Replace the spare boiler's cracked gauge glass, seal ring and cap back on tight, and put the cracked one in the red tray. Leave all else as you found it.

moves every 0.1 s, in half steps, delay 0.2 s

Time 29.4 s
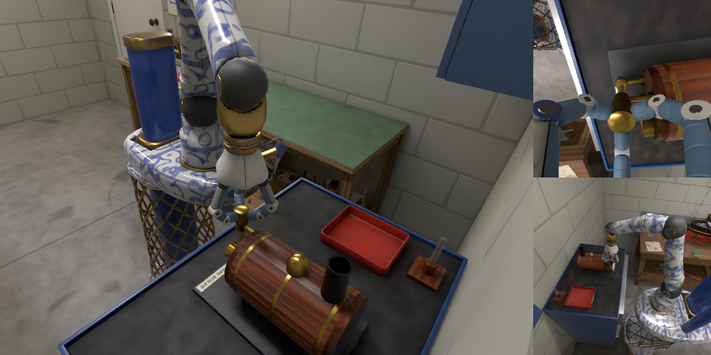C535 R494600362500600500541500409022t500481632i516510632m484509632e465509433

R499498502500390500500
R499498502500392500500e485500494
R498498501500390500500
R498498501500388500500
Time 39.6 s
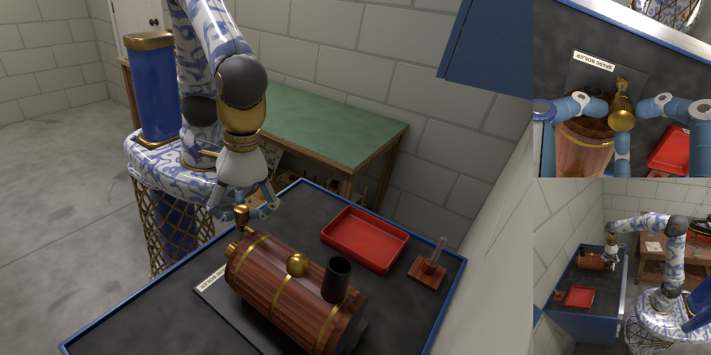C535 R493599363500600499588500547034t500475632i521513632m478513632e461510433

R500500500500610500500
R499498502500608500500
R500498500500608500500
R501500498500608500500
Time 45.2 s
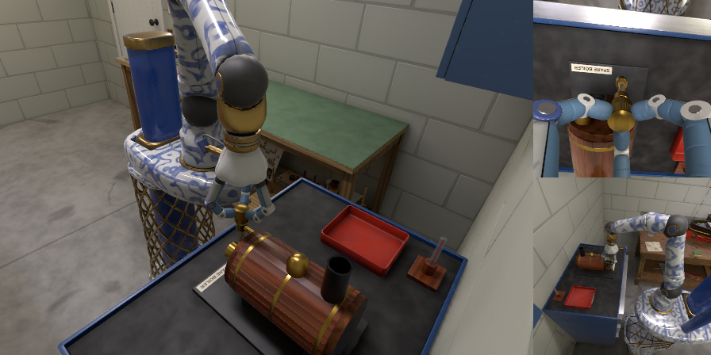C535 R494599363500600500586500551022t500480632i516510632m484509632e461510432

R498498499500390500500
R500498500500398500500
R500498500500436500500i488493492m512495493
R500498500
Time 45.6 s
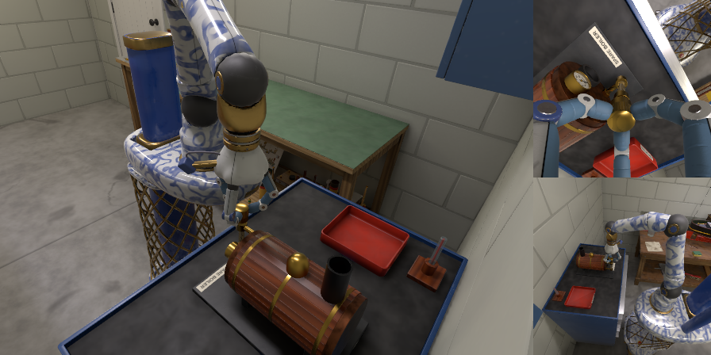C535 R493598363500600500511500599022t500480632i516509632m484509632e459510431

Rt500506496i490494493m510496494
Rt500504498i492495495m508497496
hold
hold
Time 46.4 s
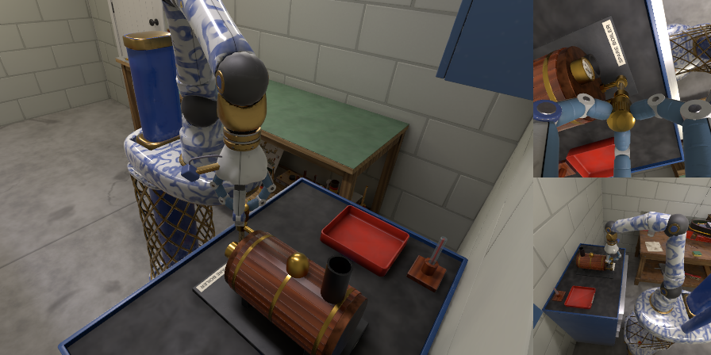C535 R494598363500600500502500600022t500480632i516509632m484509632e458510431

R500492500
R500490500
R500490500
R500488500t500506496i490495493m509496495
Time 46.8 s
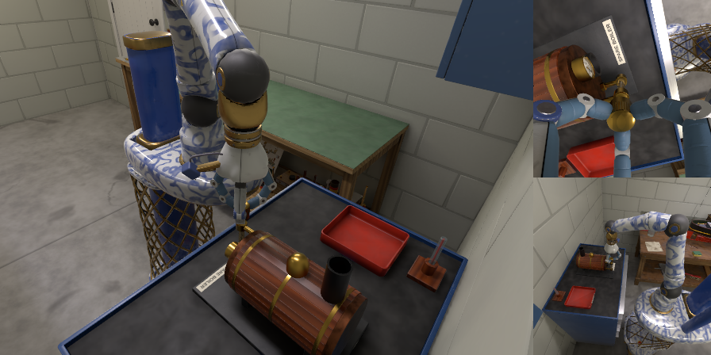C535 R494597363500600500502500600022t500480632i516509632m484509632e459510432

Rt500507496i489495492m510495494
R500496500i488494491m511495493
Rt500507496i488494492
hold
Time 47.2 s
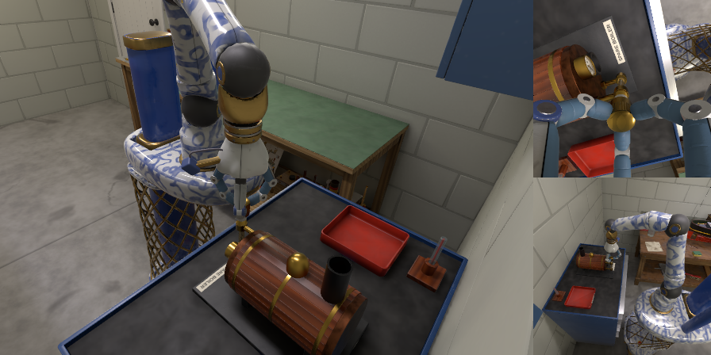C535 R494595363500600500502500600022t500480631i516509632m484509632e459510432

R498498499
R488490492
R472482482500504500500
R450496470500532500500e483506487
R435516459500564500500
R435528459500586500500
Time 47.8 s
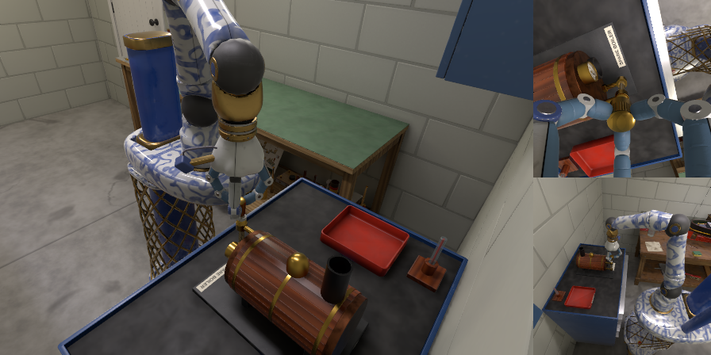C535 R491593361500600500503500600022t500480631i516509632m484509632e458510432

R444530464500598500500
R452532470499602502500
R454534473499602502500
R458536474500602500500
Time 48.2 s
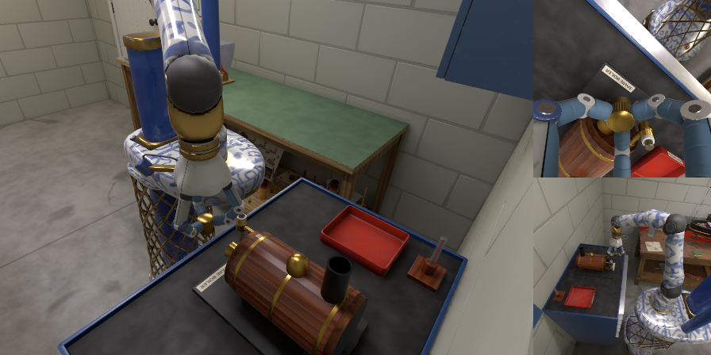C535 R476599352500600501568499574022t500480631i516509632m484509632e455513425

R458538474499604502500
R459546474499602502500
R459554474498600501500
R463568477499582502500
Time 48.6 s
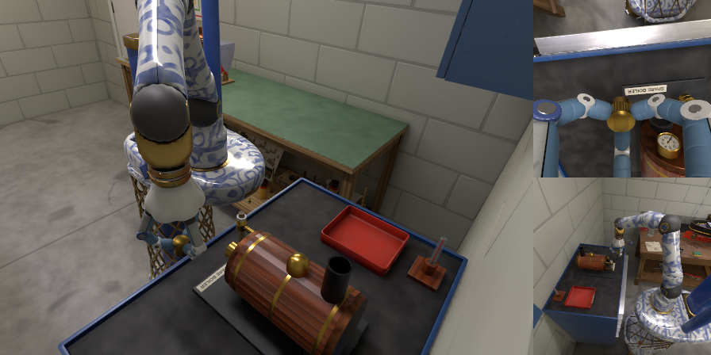C535 R467607347500600501599500514022t500480631i516509632m484509632e455515421

R468576481500558500500
R479568486498532499500
R489552495
R498536499
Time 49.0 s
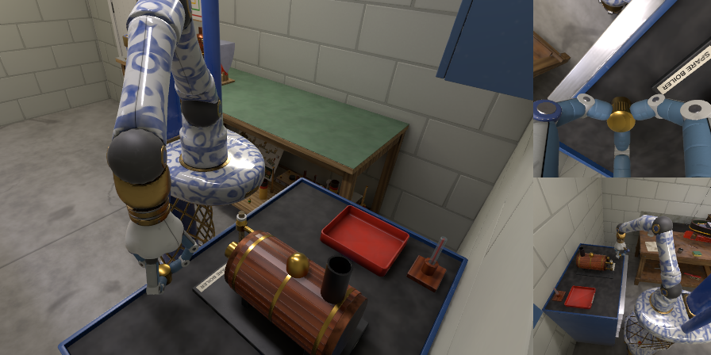C535 R459622341500600501589500454022t500480631i516509632m484509632e455521413

R500524500500500500500
R499514502
hold
hold
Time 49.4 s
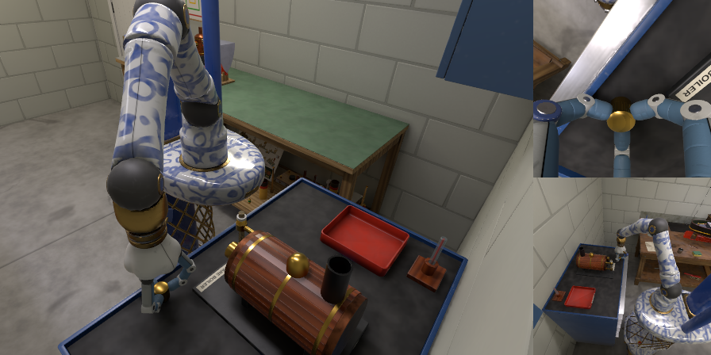C535 R458631340500600500586500449022t500480631i516509632m484509632e454524408

R500500500t500506497i490496494m509496495
Rt500502499i496498498m504498499
Rt500499500i500500501m499500500
R500500500499502502500t500499500i501500500m499501500
Rt500498500i502501500m498501500
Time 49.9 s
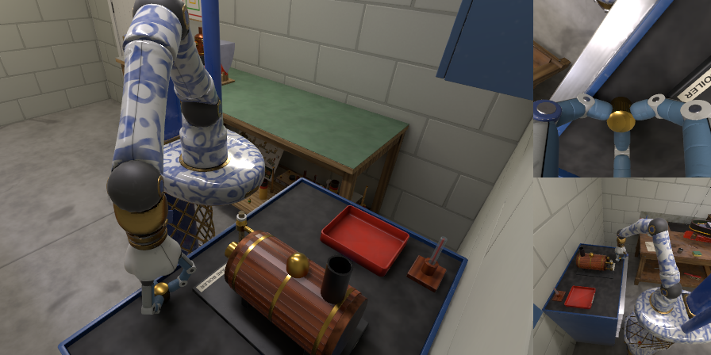C535 R458631341500600500586500449022t500480632i516509632m484509632e454524408

R500496500t500498500m498501500
R500480500t500495500i505503500m495503500
R502460501501498498500i505503500
R505442504501494498500t500498500
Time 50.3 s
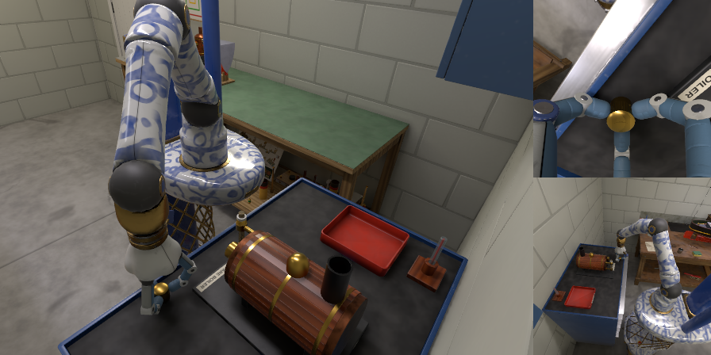C535 R458631341500600500586500448027t500477632i518510632m482510632e455524409

R510430507500492500500
R527418516500490500500
R544410527500484500500
R562414538502480501500
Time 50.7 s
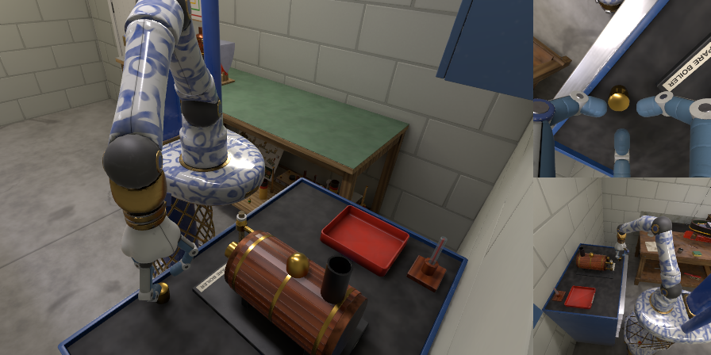C535 R460617342500600500588500452036t500474632i523513632m478513632e456518417

R573424545502478501500
R582440550502476501500
R586456555502476501500
R581474552502480499500
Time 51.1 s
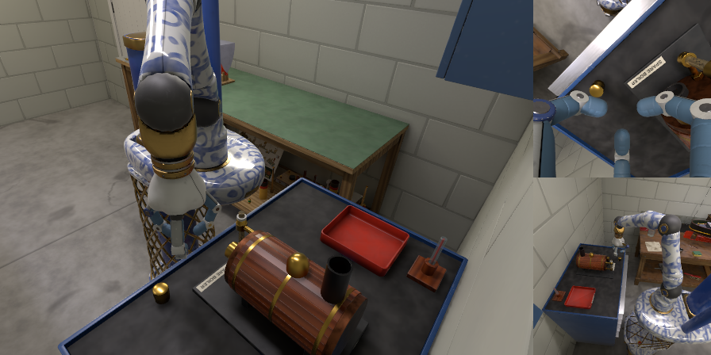C535 R474599350500600499594500467036t500474632i523513632m478513632e460511428

R569488542501486498500
R552504531501492498500
R532514519500496500500
R514512508
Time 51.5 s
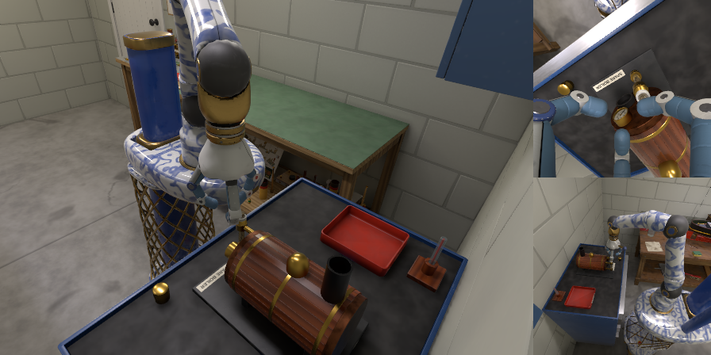C535 R489594360500600500598500479036t500474632i523513632m478513632e463509434

hold
hold
hold
hold
R500512500t500503500i498499500m502499500
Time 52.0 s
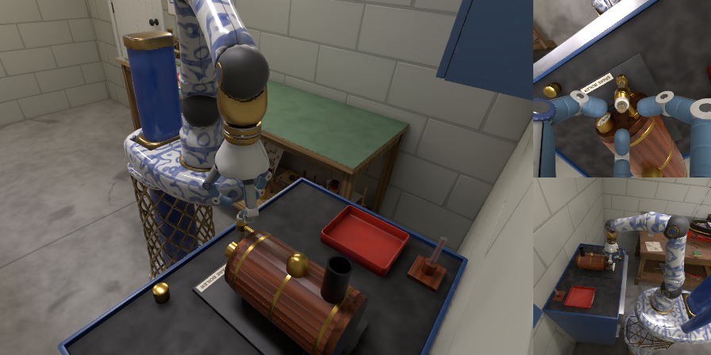C535 R494596363500600500598500481036t500474632i523513632m478513632e464509435

R500526500t500505500i496498500m504498500
R500526500i496498500
R500520500t500504500i496498500m504498500
R500510500i496498500m504498501
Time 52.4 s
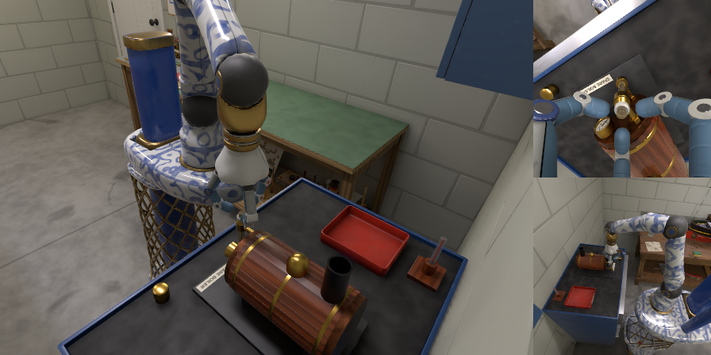C535 R494600363500600500598500481030t500477632i521512632m480512632e464509434

Rt500503500i496498500
Ri496498500m504498500
Rt500503501i496498500m504497500
Rt500503501i496497500m504497500
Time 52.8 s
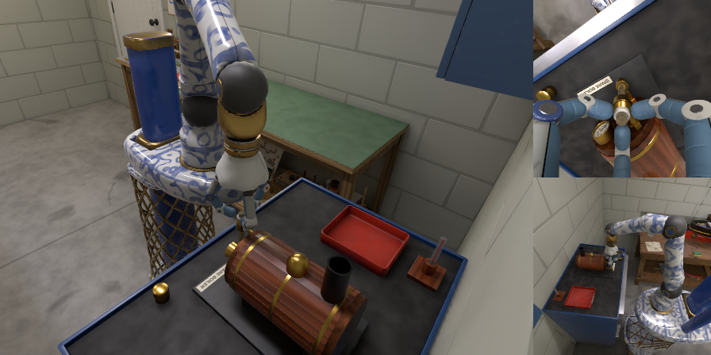C535 R494602363500600500598500481021t500481632i516509633m484509633e464510433

Rt500504500i496497500m504497500
Rt500505500i496497500m505497500
Rt500501499i498499499m502499499
R500500500t500503497i495497496m505497496
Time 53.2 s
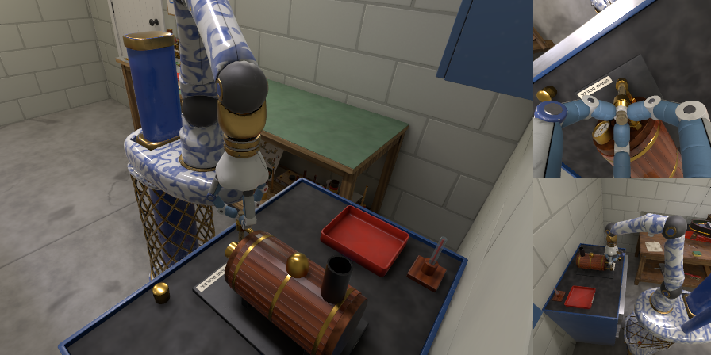C535 R494601363500600500598500481014t500484633i513507633m488507633e464510433

R500490500
R500478500
R500472500m505497496
R500474500t500503498i494497496
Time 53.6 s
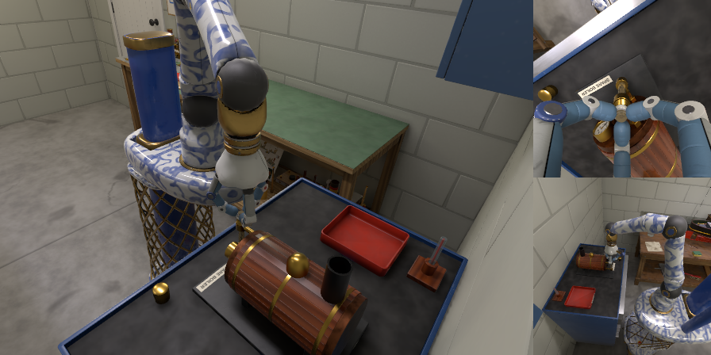C535 R494600363500600500598500481012t500485632i512507633m489507633e464509433

R500484500t500504497i493497495m506496495
hold
Rt500505497i492496494m508496494
hold
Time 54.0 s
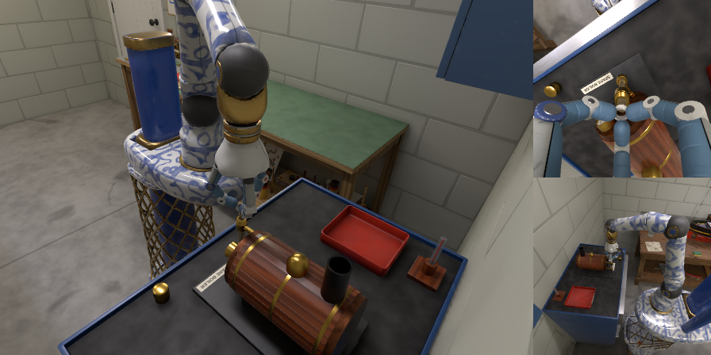C535 R494595363500600500598500481012t500484632i512506632m489506633e464509435

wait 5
R508496515500496500500
R520496533500494500500
R531514552500492500500
R540536565502488499500
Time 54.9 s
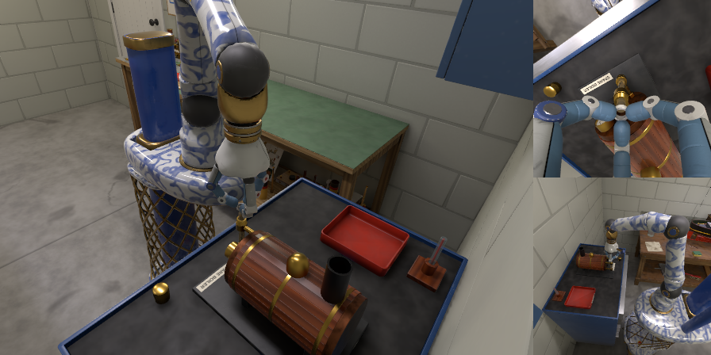C535 R494595364500600500598500482012t500484632i512506632m489506633e464509436

R543556568502484499500
R539570567500482500500i491496494m508495494
R535584562500480500500
R530588550500480500500e509508474
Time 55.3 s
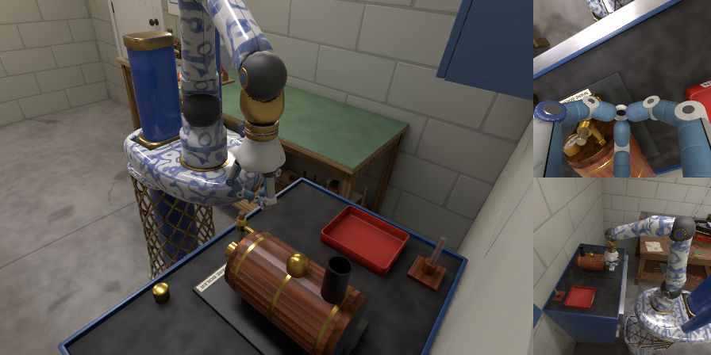C535 R504605379500600500600500492012t500484632i512506632m489506633e466507442

R521586535500484500500
R513576522501490498500
R507560512501492498500
R503544505
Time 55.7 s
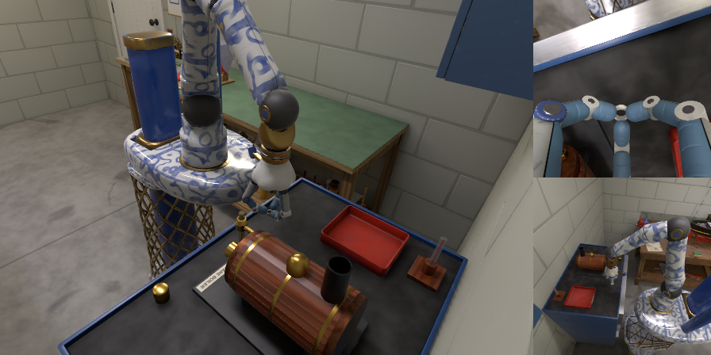C535 R510624389500600500600500506012t500484632i512506632m489506633e469509434

R500532500
R500520500
R500510500
hold
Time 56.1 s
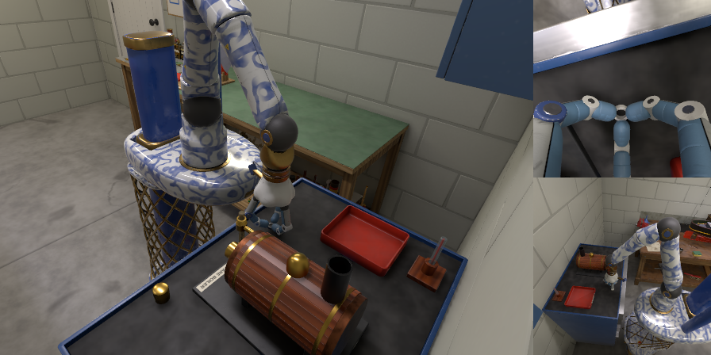C535 R510633390500600500600500509012t500484632i512506632m489506633e471511430

hold
Rt500504498i493497495m506496495
Rt500501499i498499498m502499498
Rt500499500i501500500m499500500
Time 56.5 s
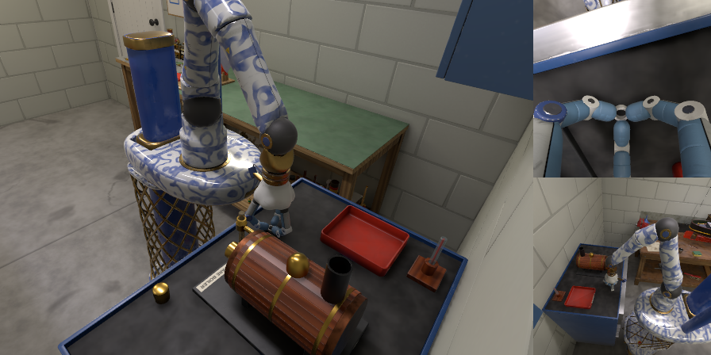C535 R510634390500600500600500508012t500484632i512506632m489506633e471512429

R498500499500502500500t500498500i501501500m499501500
Rt500498500i502501500m498501500
R500496500t500494500i506504500m493504500
R500480500t500491500i509506500m490506500
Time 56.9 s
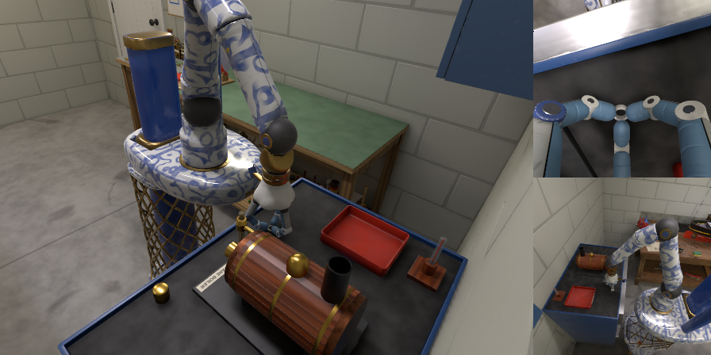C535 R510634390500600500600500508013t500484632i512506632m488506632e471512429

R500462500t500493500
R499446498500508500500
R496434493500520500500
R490418485502532501500
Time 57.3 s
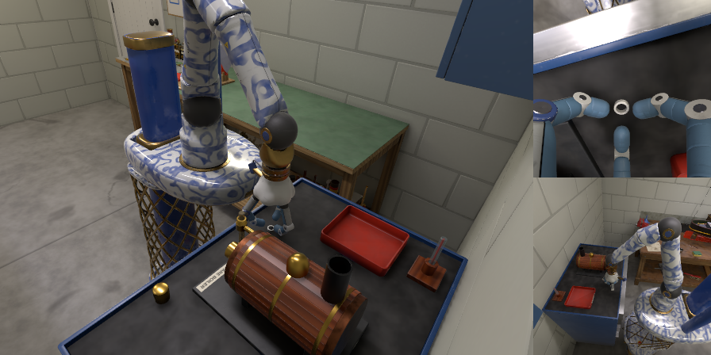C535 R510630389500600500600500507031t500475632i520511632m480511632e470510432

R486406475502542501500
R481406466500554500500
R474408453499564502500
R463426440502574501500
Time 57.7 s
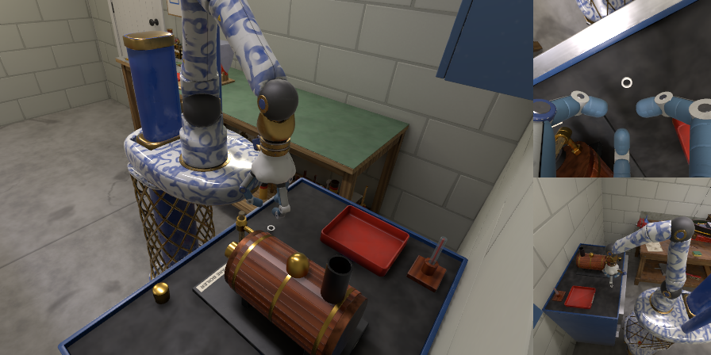C535 R507609385500600500598500479035t500474632i522513632m478513632e466506444

R458448428502580501500
R456470427499572502500
R460486435499554502500
R472500453500534500500
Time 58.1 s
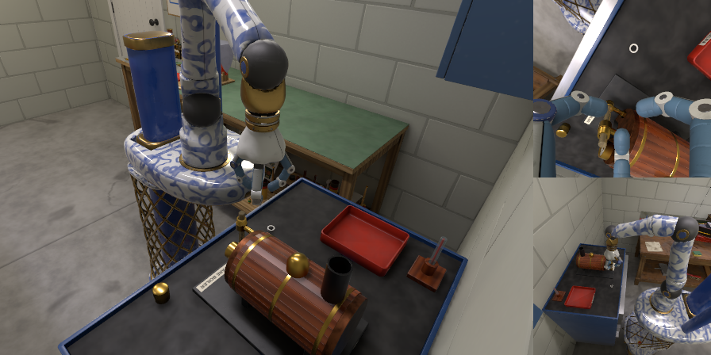C535 R499595372500600500572500430035t500474632i522513632m478513632e465507440

R482508468500518500500
R492506485
R497502497498502501500
hold
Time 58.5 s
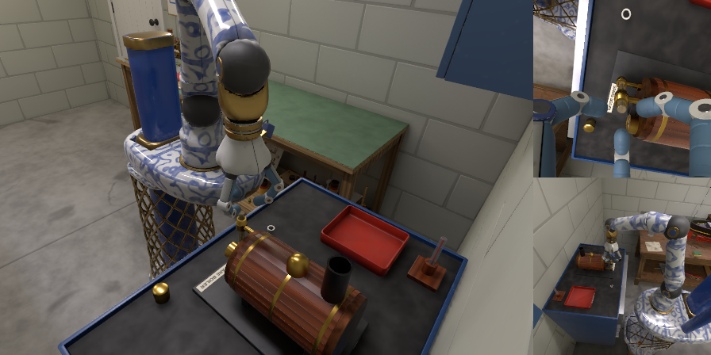C535 R494595363500600501554501416035t500474632i522513632m478513632e465509435

R500500500500500500500
hold
R500504500t500504500i498499500m502499500
R499516502t500506500i496498500m504498500
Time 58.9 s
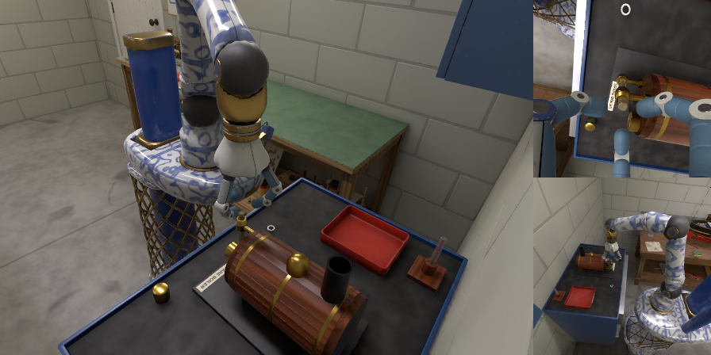C535 R494595362500600500554500416035t500474632i522513632m478513632e465509435

R500530500m504498500
R501532498t500504500i496498500m504498500
R500526500i496498500m504498500
Rt500502500i496498500m504498500
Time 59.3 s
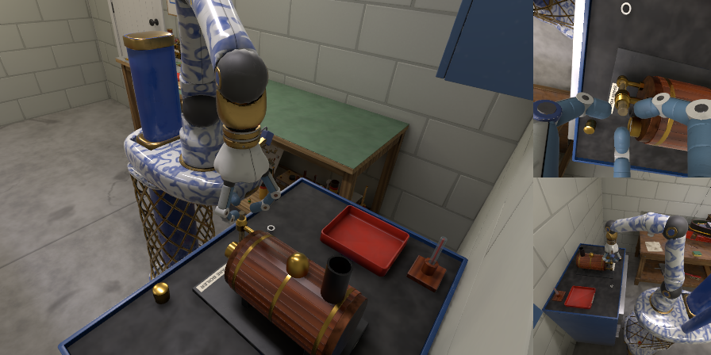C535 R494599362500600500554500416026t500480632i519511632m481511632e465509433

R500504500t500503500i496497500m504498500
Rt500504500i496497500m504497500
Rt500504500i496497500m504497500
Rt500504500i496498500m504497500
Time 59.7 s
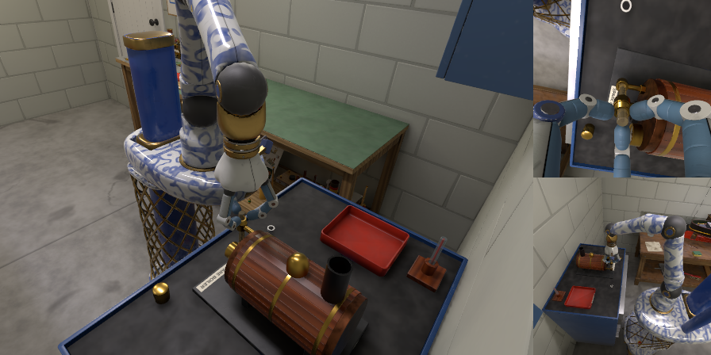C535 R493602362500600500554500416018t500483632i514508632m486509633e465510433

Rt500504500i496498500m504498500
Rt500504500i496498500m505498500
Rt500500499i498499498m502499498
R500496500t500502497i495497495m505497495
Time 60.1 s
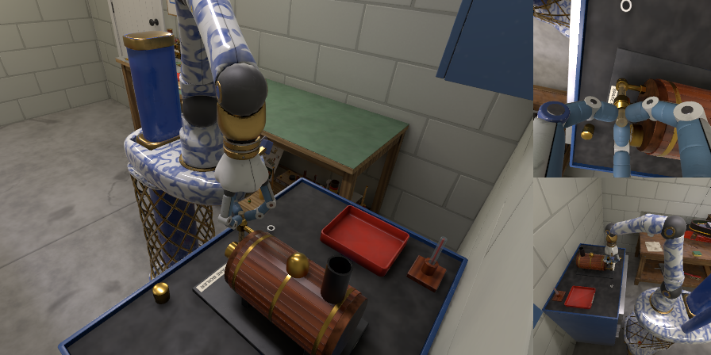C535 R493602362500600500554500416009t500487633i511506633m489506633e465510433

R500478500t500504496i493496494m507496494
R500458500
R500446500i494497496m506497496
R500442500
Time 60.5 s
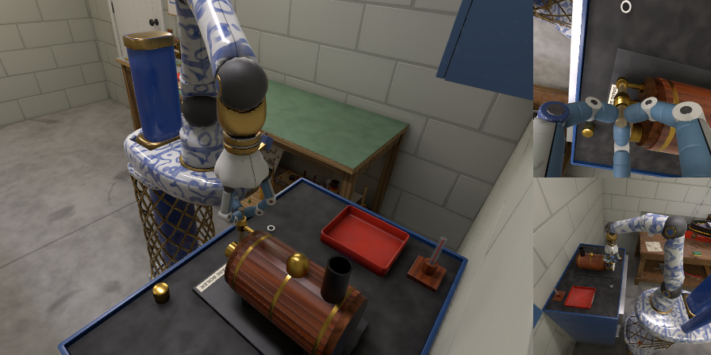C535 R494599362500600500554500416008t500487632i510505632m490505632e465509433

R500442500
R502442501
R513448504
R531462509
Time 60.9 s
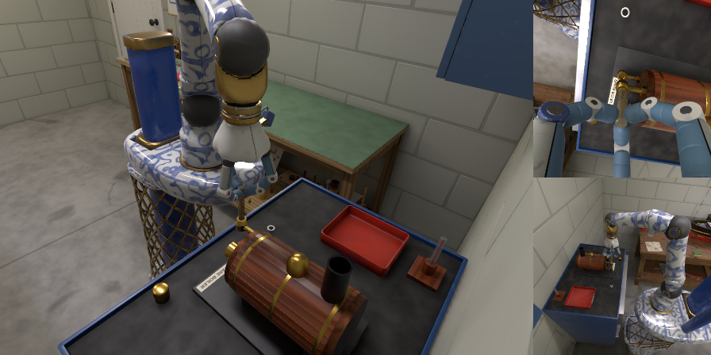C535 R494584362500600500554500416007t500487632i510505632m490505632e465508437

R560486517501500498500
R589508525500500494500
R604522529501500482500
R610528531502500469500
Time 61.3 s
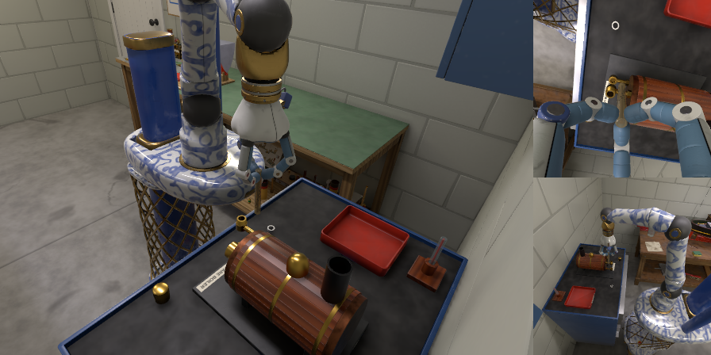C535 R503580365501600500554499416007t500487632i510505632m490505632e466508438

R605532531503500459500
R604536531503500453500
R602538530502500449500e490500497
R600540528502500449500e491502489
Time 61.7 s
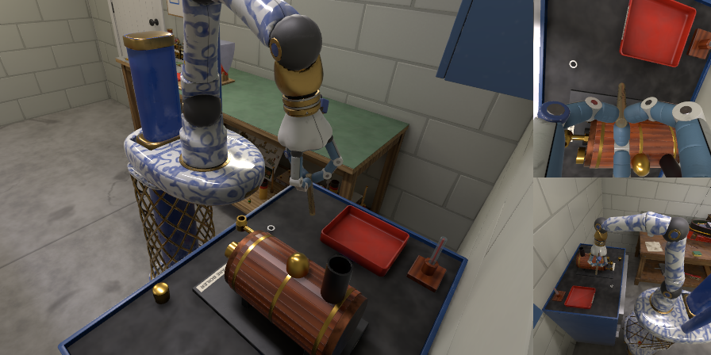C535 R531588373529596502552486416007t500487632i510505632m490505632e469508437

R600546528501502452500e498508477
R598550527501502459500
R589550525500502471500
R572546518499500483500
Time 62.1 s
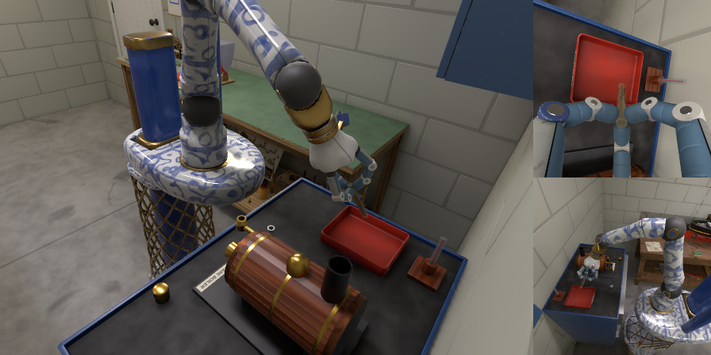C535 R552596379556583503545472415007t500487632i510505632m490505632e468509434

R550540514501500490500
R527532508
R512520503
R504506501498500499500
